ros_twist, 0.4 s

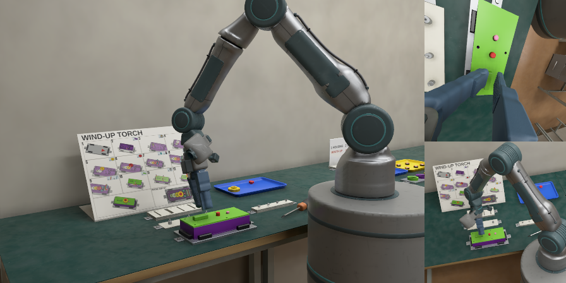R 354 287 886, -31 2 -95, -93 21 31, 15. Base. Camera -553 1026 1245, 76 -64 -15, -65 -76 -2

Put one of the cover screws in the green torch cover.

twist: {linear: {x: 0.034, y: -0.194, z: 0.046}, angular: {x: -0.50, y: 0.62, z: -0.90}}
gripper: {position: 0.015}
cmd_vel: {linear: {x: 0.000, y: 0.000}, angular: {z: 0.000}}
